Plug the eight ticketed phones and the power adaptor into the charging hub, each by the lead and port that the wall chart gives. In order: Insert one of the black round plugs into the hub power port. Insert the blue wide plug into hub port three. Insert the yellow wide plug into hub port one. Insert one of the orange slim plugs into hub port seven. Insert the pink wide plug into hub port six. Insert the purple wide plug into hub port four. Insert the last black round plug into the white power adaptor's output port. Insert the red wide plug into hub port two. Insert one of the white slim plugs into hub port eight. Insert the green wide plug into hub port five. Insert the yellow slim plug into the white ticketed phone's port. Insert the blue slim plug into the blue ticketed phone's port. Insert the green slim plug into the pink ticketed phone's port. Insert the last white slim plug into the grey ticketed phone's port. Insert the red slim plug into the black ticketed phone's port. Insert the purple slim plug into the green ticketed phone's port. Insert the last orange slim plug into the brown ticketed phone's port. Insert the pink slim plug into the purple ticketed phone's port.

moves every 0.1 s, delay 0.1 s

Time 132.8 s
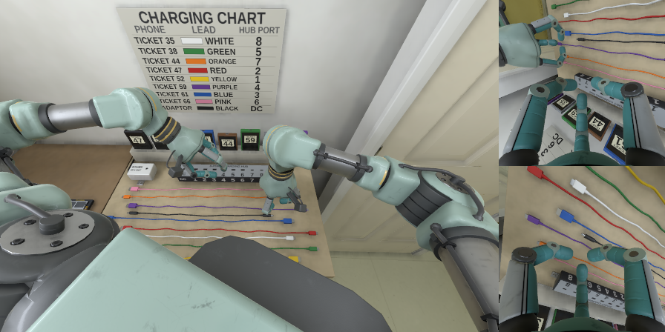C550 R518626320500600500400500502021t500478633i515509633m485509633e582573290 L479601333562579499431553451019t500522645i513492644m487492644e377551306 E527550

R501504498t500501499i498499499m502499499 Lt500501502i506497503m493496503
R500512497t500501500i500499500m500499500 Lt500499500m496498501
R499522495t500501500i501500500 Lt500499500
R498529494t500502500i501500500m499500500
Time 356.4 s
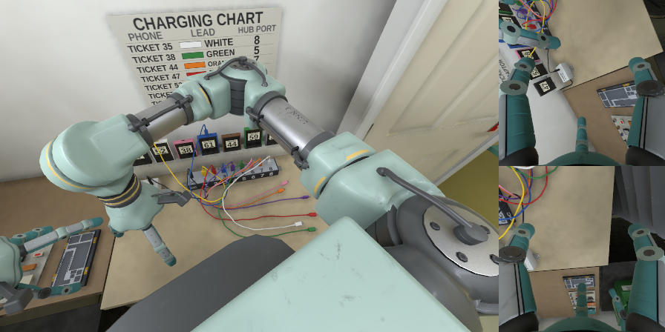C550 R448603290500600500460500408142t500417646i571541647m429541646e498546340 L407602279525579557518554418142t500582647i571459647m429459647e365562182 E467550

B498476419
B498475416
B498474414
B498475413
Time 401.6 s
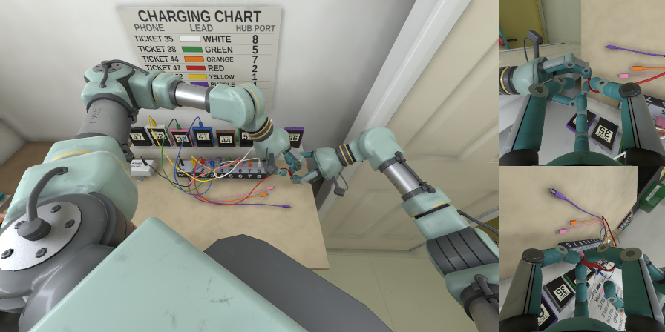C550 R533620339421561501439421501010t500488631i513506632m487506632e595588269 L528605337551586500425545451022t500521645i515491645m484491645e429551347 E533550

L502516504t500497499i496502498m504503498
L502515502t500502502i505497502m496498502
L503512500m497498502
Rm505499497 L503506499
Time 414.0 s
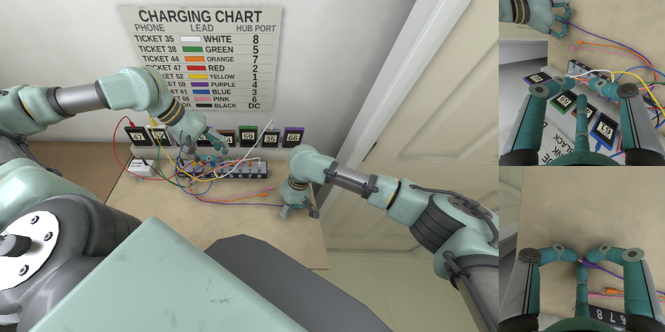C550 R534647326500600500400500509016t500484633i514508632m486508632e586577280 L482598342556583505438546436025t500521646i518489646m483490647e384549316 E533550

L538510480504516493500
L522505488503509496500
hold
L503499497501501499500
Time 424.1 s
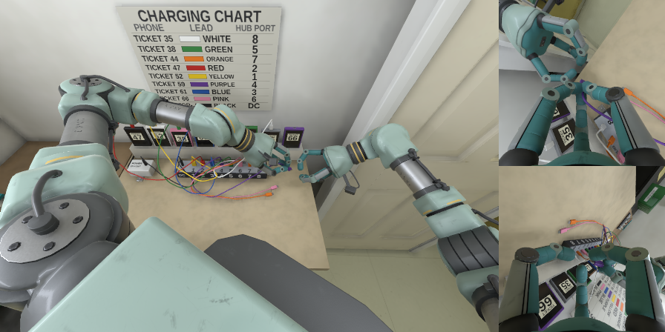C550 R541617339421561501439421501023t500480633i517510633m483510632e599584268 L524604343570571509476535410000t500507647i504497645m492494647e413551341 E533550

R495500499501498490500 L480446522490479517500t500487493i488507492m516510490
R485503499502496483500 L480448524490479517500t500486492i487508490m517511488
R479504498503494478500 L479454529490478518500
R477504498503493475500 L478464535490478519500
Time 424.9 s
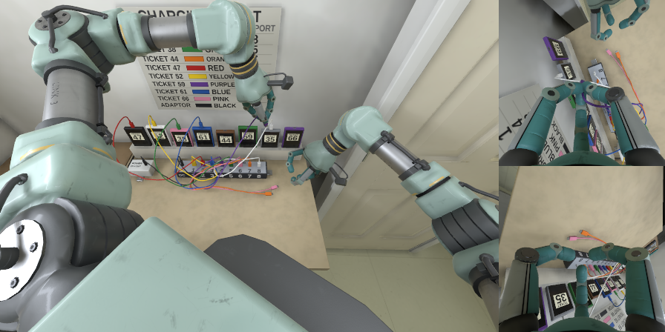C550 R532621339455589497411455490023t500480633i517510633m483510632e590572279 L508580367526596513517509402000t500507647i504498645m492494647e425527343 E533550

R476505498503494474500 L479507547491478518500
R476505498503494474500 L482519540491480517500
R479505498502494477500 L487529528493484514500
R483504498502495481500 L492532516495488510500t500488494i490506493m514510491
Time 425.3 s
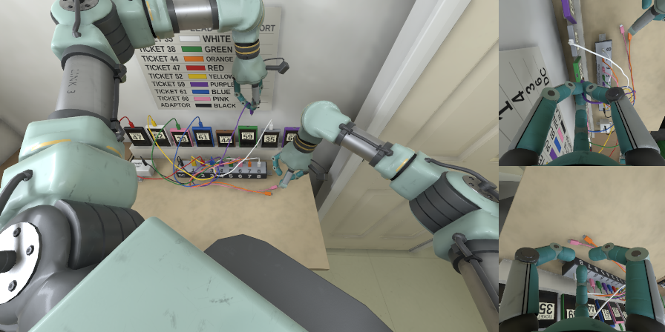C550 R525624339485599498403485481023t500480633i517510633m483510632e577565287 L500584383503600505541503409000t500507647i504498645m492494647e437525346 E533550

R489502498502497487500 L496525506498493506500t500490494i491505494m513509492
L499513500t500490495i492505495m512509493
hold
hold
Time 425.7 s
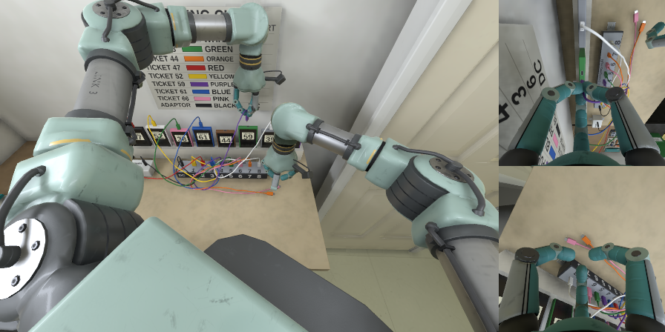C550 R522625339500600500403500478023t500480633i517510633m483510632e572562289 L498593386495600501549503413000t500507647i504498645m492494647e441527347 E533550

hold
R500499498
hold
hold
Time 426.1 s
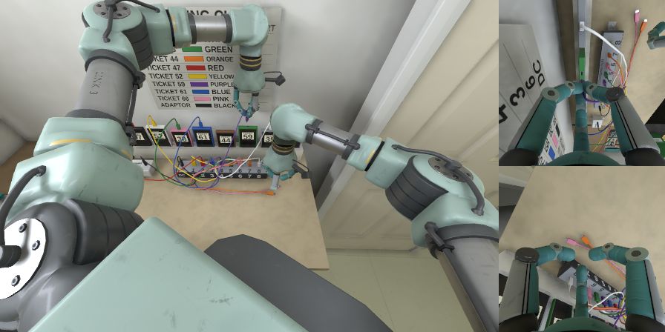C550 R521625339500600500403500478023t500480633i517510633m483510632e571562289 L498593386495600501549504413000t500507647i504498645m492494647e441527348 E533550

R499499498
hold
hold
hold
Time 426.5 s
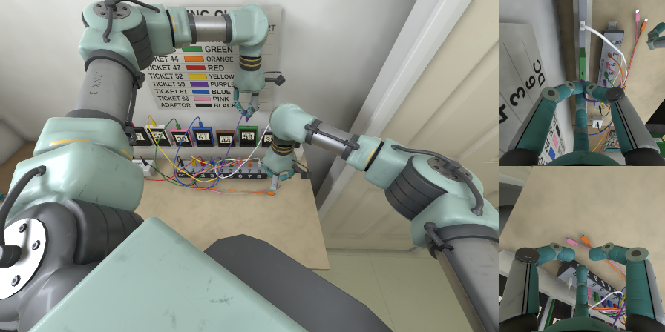C550 R521625339500600500403500478023t500480633i517510633m483510632e571562289 L498593386496600501549503413000t500507647i504498645m492494647e441527348 E533550

hold
L500498498500501500500
L500498498500507500500
L500498498500514500500
L501499498500523500500
L501498497500529500500
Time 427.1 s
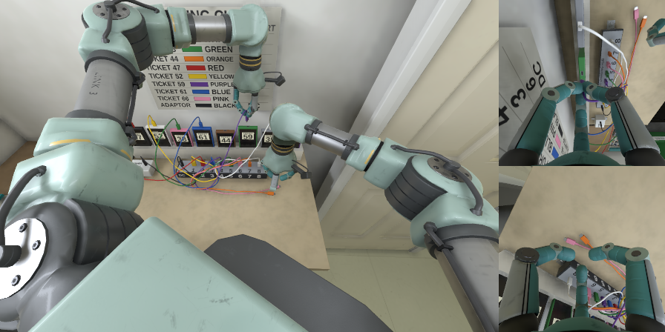C550 R521625339500600500403500478023t500480633i517510633m483510632e571562289 L498592386496600502539503408000t500507647i504498645m492494647e440528348 E533550

L501498497500533500500
L501498497500535499500
L500499498500535499500
L500498498500534499500
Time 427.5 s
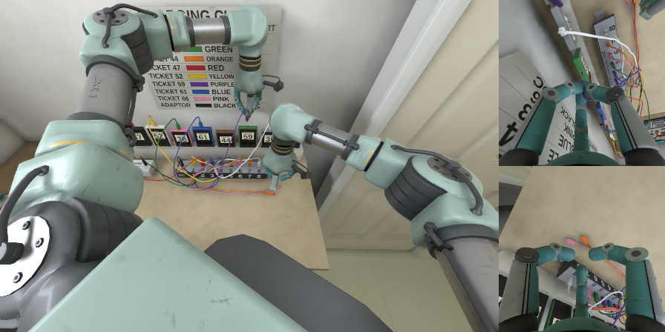C550 R521625339500600500403500478023t500480633i517510633m483510632e571562289 L498593385497600503501503400000t500507647i504498645m492494647e438531348 E533550

L500498498500534500500
L501498497500533500500
L501498497500529500500
L501498497500522499500
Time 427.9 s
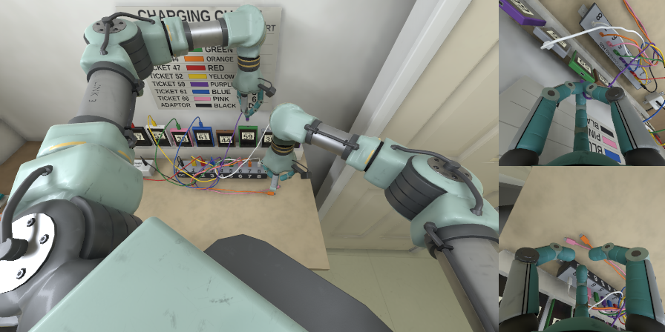C550 R521625339500600500403500478023t500480633i517510633m483510632e571562289 L498593385499600504461503408000t500508647i504498645m492494647e437534348 E533550

L500498498500513499500
L500498498
hold
hold
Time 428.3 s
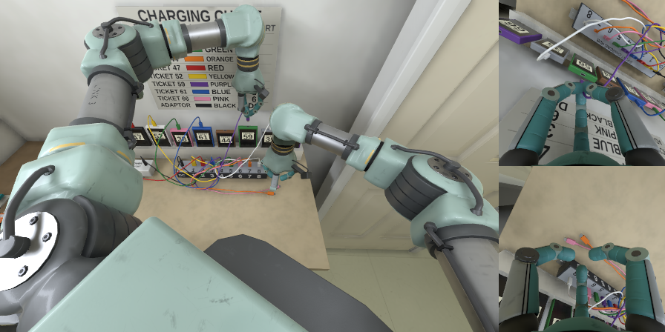C550 R521625339500600500403500478023t500480633i517510633m483510632e571562289 L499592385501600504447503415000t500508647i504498645m492494647e436535348 E533550

L501503499500500501500
L501507499499500502500
L501510499
L501508499499500502500
L501507499
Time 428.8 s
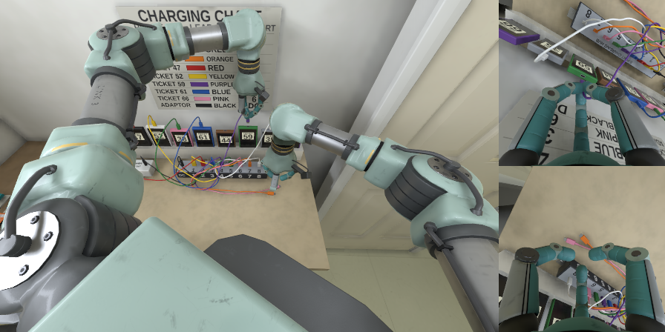C550 R521625339500600500403500478023t500480633i517510633m483510632e571562289 L499595385499600502447502415000t500508647i504498645m492494647e438536349 E533550

L500506498
L500505498
L500504498
L500504498
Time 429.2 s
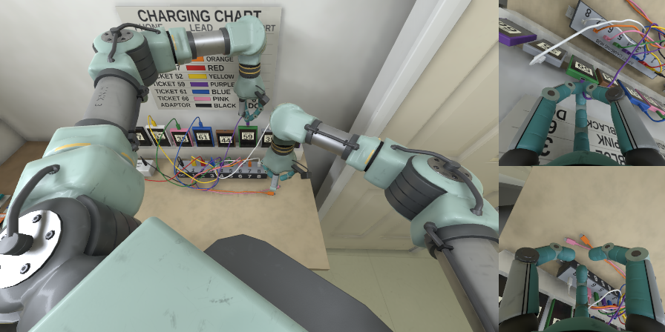C550 R521625339500600500403500478023t500480633i517510633m483510632e571562289 L499598386498600502447501415000t500508647i504498645m492494647e438538349 E533550

L500505498t500489494i491505494m513509491
L500505498t500488493i489506493m515510490
L500507499t500487493i488507492m516511489
L499508499t500486492i487508491m517512488
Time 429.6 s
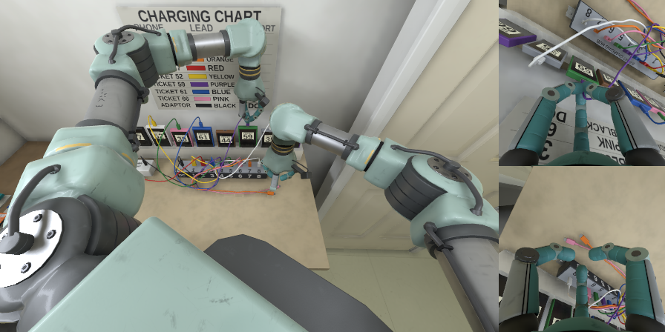C550 R521625339500600500403500478023t500480633i517510633m483510632e571563289 L499599386499600502447501415000t500507647i504498644m493493647e438538350 E533550

L499509499i488507492m516512489
hold
hold
L497507499
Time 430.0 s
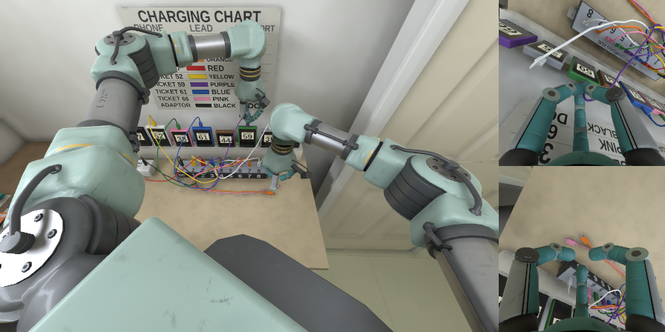C550 R521625339500600500403500478023t500480633i517510633m483510632e570563290 L499599386499600503447502415000t500506646i502498644m495492646e438539350 E533550

hold
hold
L497508499500499497500
L497509499500499494500
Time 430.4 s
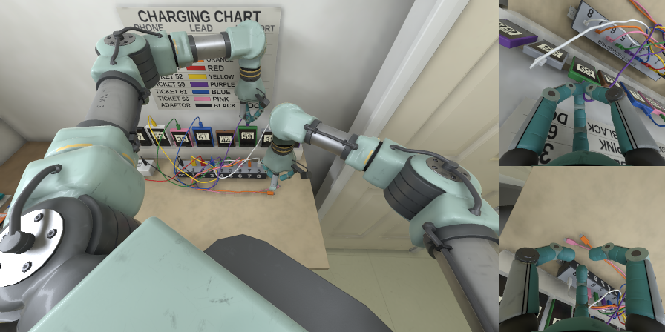C550 R521625339500600500403500478023t500480633i517510633m483510632e570563290 L499599386499600503447502415000t500506646i502498644m495492646e438539350 E533550

hold
L497507498499500497500m513513490
L498507498
hold
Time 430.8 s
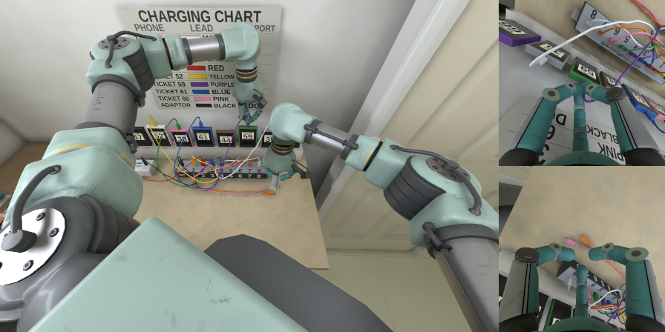C550 R521625339500600500403500478023t500480633i517510633m483510632e571563290 L499600386505600503448505415000t500507646i502498643m496492646e435541349 E533550

L499508498
L499508498500500501500
hold
hold
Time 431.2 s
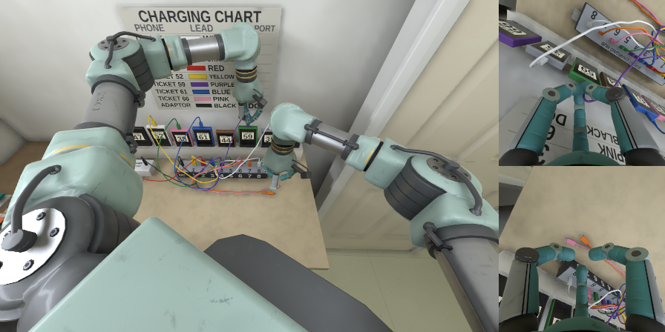C550 R521625340500600500403500478023t500480633i517510633m483510632e571563290 L499600386505600503448506415000t500507646i502498643m496492646e435541349 E533550

Li489507493
R500500499i499500499 L498507498t500487493m514512490
R500503499500502500500t500503499i496498498m503499499 L498504498t500492495i495503497m508508494
R500508499500505500500t500501500i499500500m500500501 L498501498t500504499i507497501m496502499
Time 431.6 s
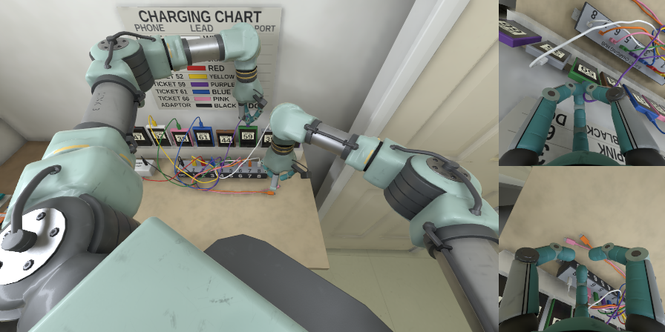C550 R521625339500600500403500478023t500480633i517510632m483510632e571563290 L499600386505600503448506415000t500507647i502498643m496492645e435541349 E533550

R500514499500509500500t500502499i497498499m502499499 Lt500513500i514492503m488497501
R501517499500511500500t500499500i501500501m500500501 L499499498i515491504m486496502
R501519498500512500500 L499492498t500510501m486496502
R501520497500512500500 L500482496500501499500t500504501i505497501m494499501
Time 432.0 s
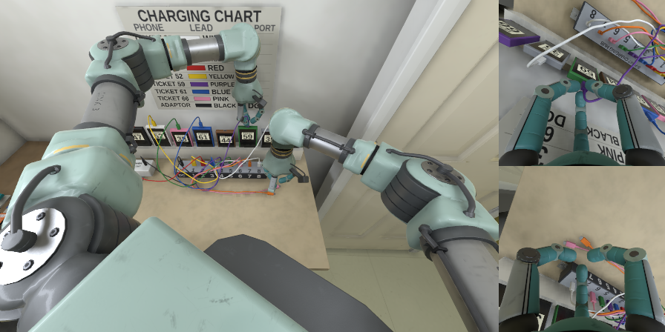C550 R521631339500600500401500488019t500482632i515508632m484509632e570566288 L499601386505600502447505415020t500518646i515492646m485490646e435540348 E533550

R501520497500512500500 L498468487501503496500t500501500
R501519497500512500500 L495459475502507492500m501501500
R500518498500511500500 L487464459503511486500
R500516498500510500500 L480478447504515482500
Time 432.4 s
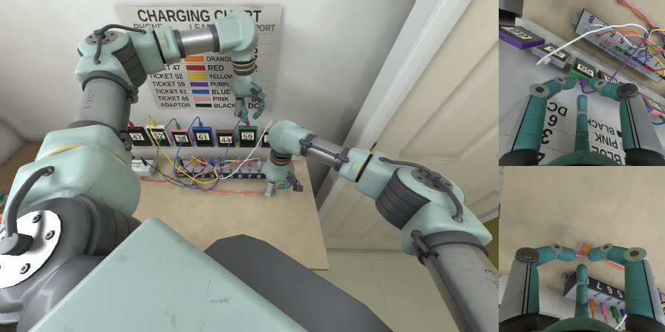C550 R521638339500600499400500503021t500481632i516509633m484509633e569570288 L498590381511599504444509418025t500520646i518490647m482490647e426536345 E533550

R500517498 L474493440504517480500
R500517498 L473503438504517479500
R500515498 L474514439504517480500
R501510499 L476523441504516481500
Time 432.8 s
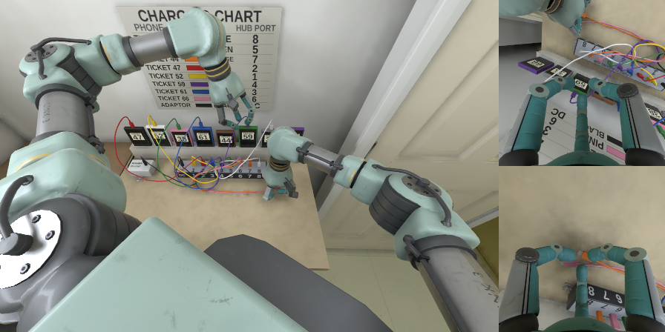C550 R522645339500600499400500510021t500481632i516509633m484509633e568574287 L490588361535594505433528431025t500520646i518490647m482490647e402544333 E533550

R501505499501500500500 L478530444504516482500
L479532448503514483500
L482528456503512485500
Rm498500502 L486522466502509489500
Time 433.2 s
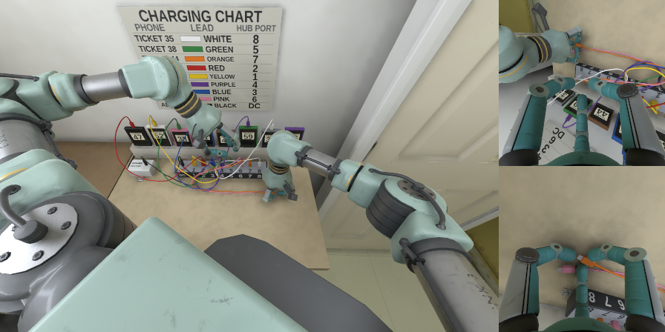C550 R522646339500600500400500510020t500481632i516509633m486509631e568575287 L483598343555584501430546445025t500520646i518490647m482490647e384549315 E533550

Rm497500502 L492513480501506493500
hold
hold
Rm496501503
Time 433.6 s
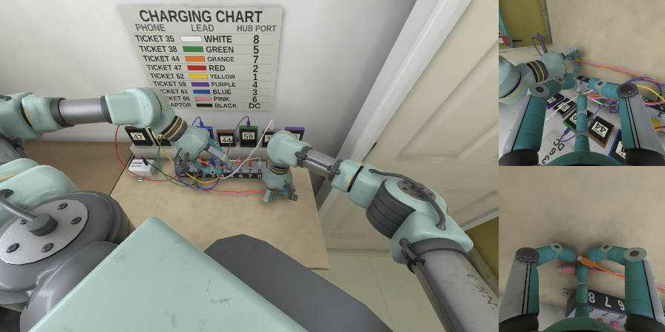C550 R522646340500600500400500510019t500481632i516509633m486509631e568575287 L481603336562579498431553451025t500520646i518490647m482490647e380548310 E533550

hold
Rm495501504 L500498498
Rm494501504
R501501498
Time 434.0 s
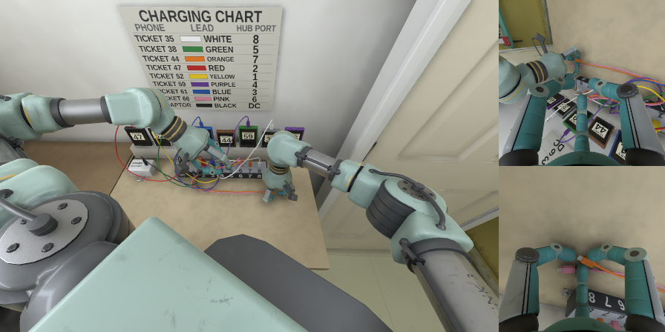C550 R522646340500600500400500510020t500481632i516509633m486509631e568575287 L480603336561579498431553451025t500520646i518490647m482490647e380548310 E533550

Rm494501504
Rm494501504
Rm493502504
hold
Rm493502505
Rt500504500i496498500m499499503
Rt500505500m502498501
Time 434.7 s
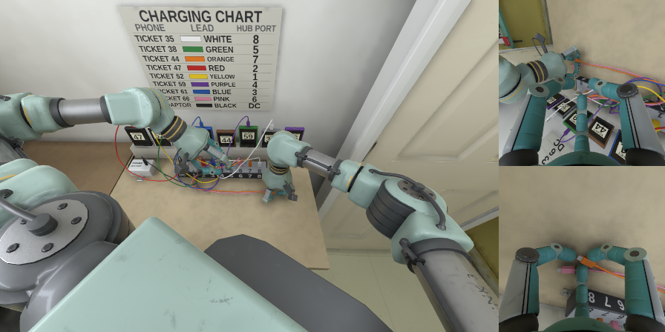C550 R522646340500600500400500510020t500481632i516509633m485509632e568575287 L480603336561579498431553451025t500520646i518490647m482490647e380548310 E533550

R501500499i495498500m503498501
R502499498t500504500i495498500m503498501
Rt500504501i499500500m499500501 L501499498
Rt500504500
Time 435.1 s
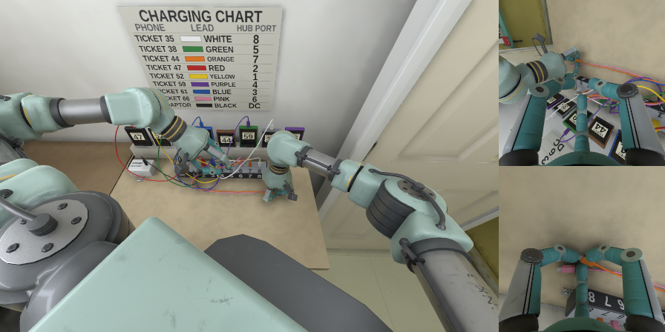C550 R522646339500600500400500510012t500487632i513507634m487507633e568575287 L480603336561579498431553451025t500520646i518490647m482490647e380548310 E533550

Rt500499500i498499499m501499500
R501499498t500501498i495497497m504497498
Rt500502498i493496496m506496497
hold
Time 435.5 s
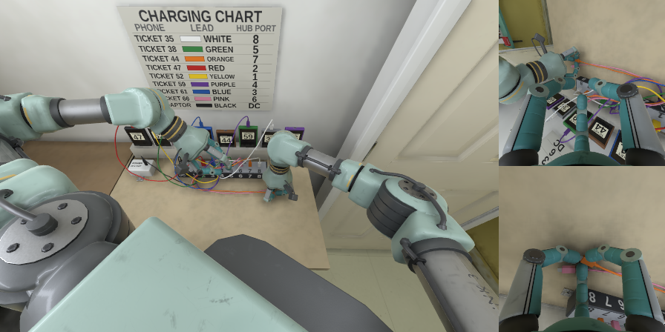C550 R522646339500600500400500510011t500488632i513506633m487507633e568575287 L480603336561579498431553451025t500520646i518490647m482490647e380548310 E533550

hold
R500495498 L507498498t500504500i503498500m497498500
R501491498 L515498498
R501484499500500502500t500502498i494498496m505498497 L524498498
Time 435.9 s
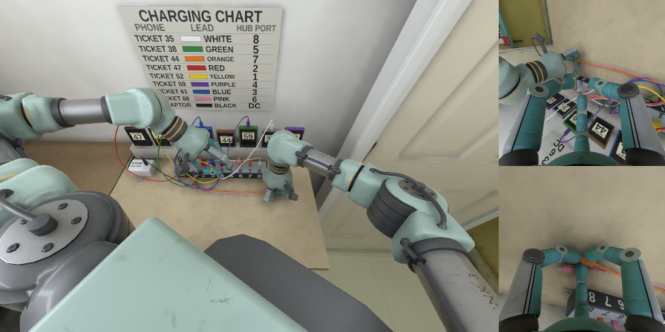C550 R522645339500600500400500510010t500488632i512506633m487506633e569574287 L482603336561579498431553451030t500523646i520489647m480489647e381549311 E533550

R502478499500500505500t500501499i495499497m504499498 L529498498
R504474499500499513500 L532497498
R505473498501498519500 L533497497
R507475498502498524500 L533497497e526501530
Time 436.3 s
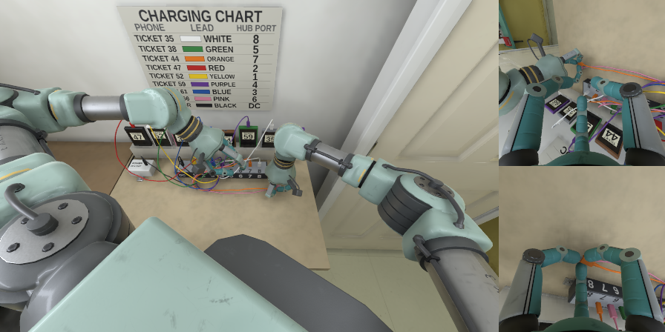C550 R523638339488599500401488509010t500488632i512506633m487506633e576572286 L493602336561579498431553451032t500524646i521488647m479488647e389550321 E533550

R507477498502498526500 L534497497501500500500e528499529
R507479498502498526500 L533497497
R506479498502498526500 L532497498
R506480498502498526500 L532498498
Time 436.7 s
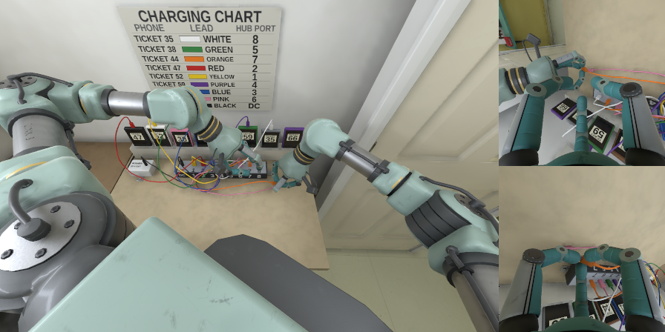C550 R523630339458591501409458506010t500488632i512506633m487506633e587578279 L504602335561579498430553451032t500524646i521488647m479488647e398550330 E533550

R506480499502498526500 L532497498
R506480499502498526500m505499497 L533497498
R506481499501498526500 L532497497
R505484498501498522500 L528497497501499500500
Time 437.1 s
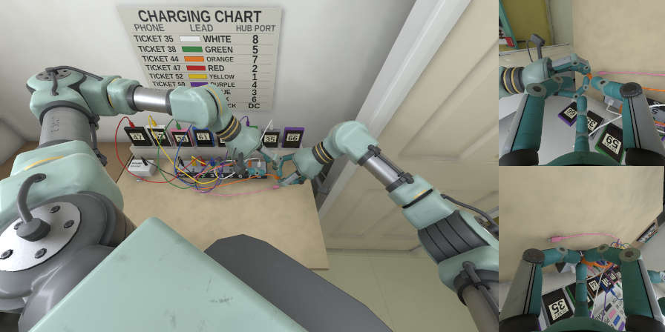C550 R525623339432573501427432503010t500488632i512506633m487506633e592585273 L515602335561579498431553451032t500524646i521488647m479488647e409550338 E533550

R504487498501499517500 L521498497
R502492498501499510500 L512498498
hold
hold
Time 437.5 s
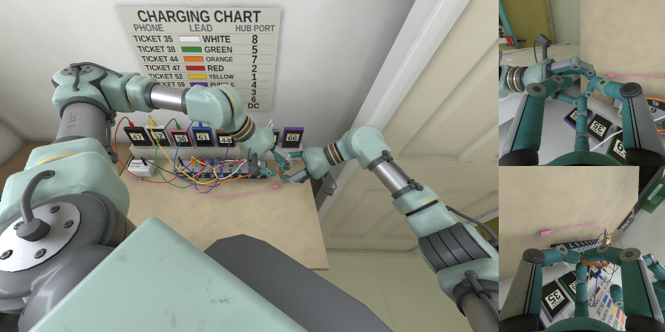C550 R525620339421562501438421501010t500488632i512506633m487506633e592588271 L520601335561579500431553451032t500524646i521488647m479488647e414550342 E533550

hold
hold
hold
hold
R501498498
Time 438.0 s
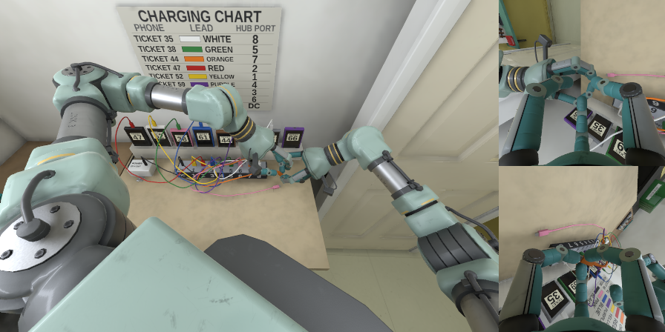C550 R525620339421562501438421501010t500488632i512506633m487506633e592588271 L521601335561579500431553451032t500524646i521488647m479488647e415550342 E533550

R501498498
Rm506499496
R501498498
hold
hold
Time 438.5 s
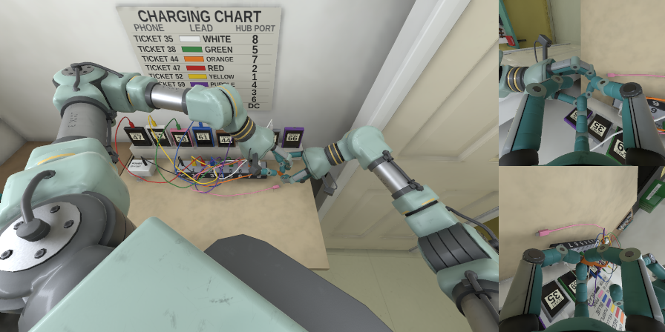C550 R525620339421562501438421501010t500489632i513506633m487507633e593588271 L520601335561579500431553451032t500524646i521488647m479488647e415550342 E533550

L498506502501500498500t500499500i498501499m502501499
L496513505501499497500t500495498i493504497m507504497
L493518507501499496500t500499500i498501500m502501500
L494518507501499496500t500495498i494504497m507504497
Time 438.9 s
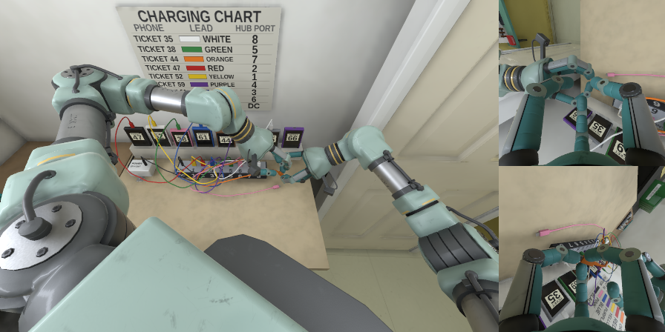C550 R525620339421562501438421501010t500489632i513506633m487507633e592588271 L520604337563578500432555451025t500522646i517490645m483490645e412553340 E533550

L497517505t500499501i501499501m499499501
L502517504t500498499i498501499m503501499
Rt500500501i494499497 L506513501t500495498i493504497m507504497
L507510500501500500500t500500501i500500501m500500501
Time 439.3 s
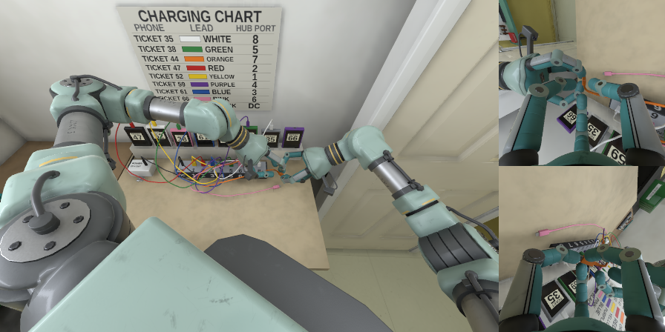C550 R526619339422562501438422501010t500489632i513506633m487507633e593588271 L519611339565576501434557451021t500520645i516491645m485491645e412556339 E533550

L506505498t500497500i497502499m503502499
Lt500503502i506497503m494497503
hold
Lm495497502
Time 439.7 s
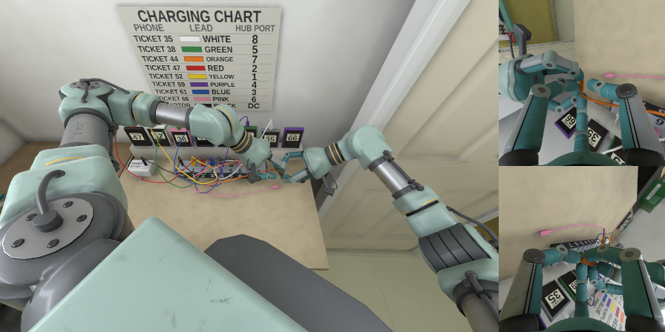C550 R525620339421562501438421501010t500488632i513506633m487507633e593588271 L521613339565576502434558451019t500518646i515492645m486492645e413558340 E533550

Li502499501
Lm500500501
Lt500496500i496502500m504502500
Li496502500
Lt500496500i496502500m505503500
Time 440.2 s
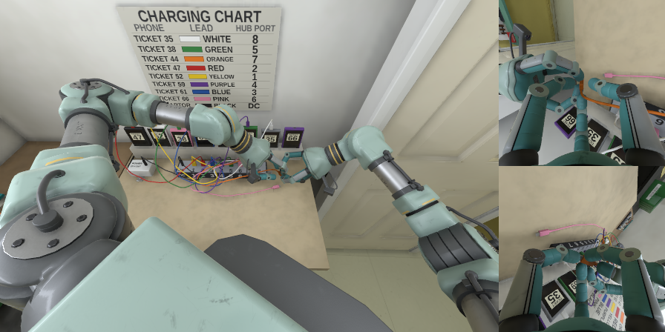C550 R525620339421562501438421501010t500488632i513506633m487507633e593588271 L521613339565576502434558451021t500518646i516491647m484491647e413558340 E533550

Lt500496500i496502500m504503500
Lt500496500i496502500m504503500
Lt500496500i496502500m505503500
Lt500496500i496503500m505502500
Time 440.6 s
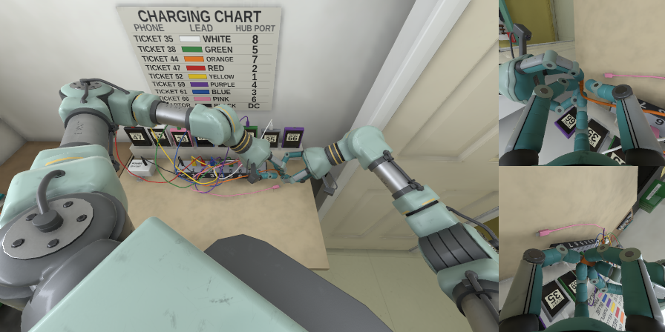C550 R525620339421562501438421501010t500488632i513506633m487507633e593588271 L521613339565576502434558451010t500513646i512493647m489494647e413558340 E533550

Lt500496500i496503500m505502500
Lt500496500i496503500m501500499
Lt500496500i499500499m500500499
Lt500497499i494503497m507504497
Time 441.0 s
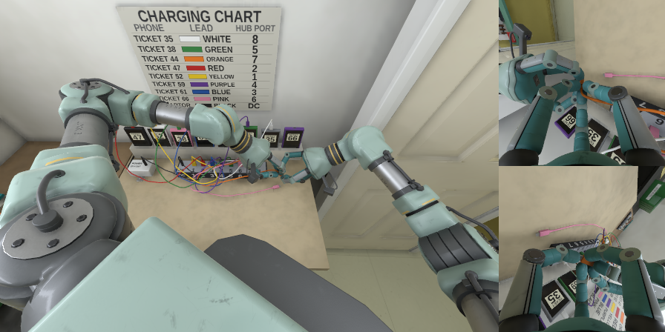C550 R525620339422562501438422501010t500488633i513505634m488507633e593588271 L521613339565576502434558451004t500510647i509495648m491495647e413557340 E533550

Lt500493496i489506494m512507494
Lt500493495i488507493m513507493
Lt500495497i492505495m509505495
Rt500501499 Lt500494497i491505495
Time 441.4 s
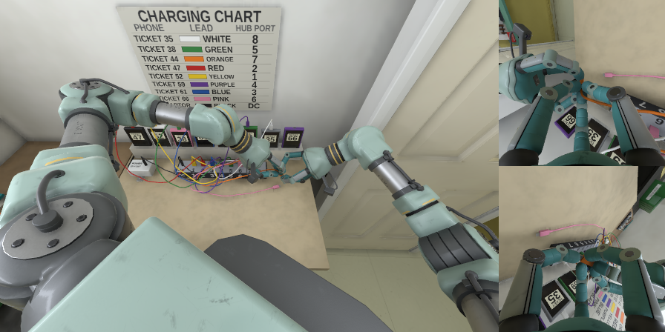C550 R525620339421562501438421501010t500488633i513506634m488506632e593588271 L520613339565576502434558451000t500508646i508495647m494497646e413557340 E533550

Ri493499496m506499497 Li490506494m509505495
Lt500492496i489507493m511506494
Li488507493m512506493
Ri496500498m503500498 Lt500491495i487508492m513507492
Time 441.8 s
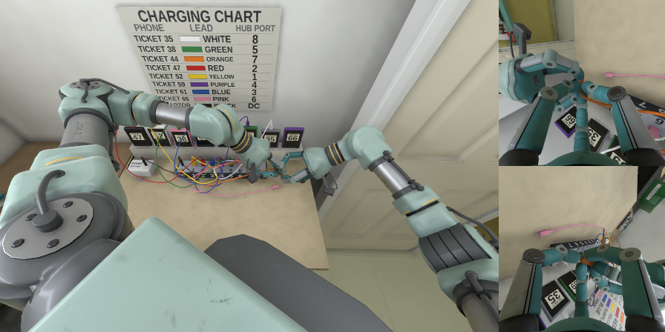C550 R526620339421562501438421501010t500488632i513506634m488506632e593588271 L520613339565576502434558451000t500509646i508495647m494497646e413557340 E533550

Rt500499500i500501500m499500500 Lt500490494i486508491m514507491
Rt500498500i501501500m498501500 Lt500489494i485509490m515508490
Rt500497500i503502500m497502500 Lt500488494i484509490m516509490
Rt500496500i503502499m496503500 Lt500490495i486508491m514508491
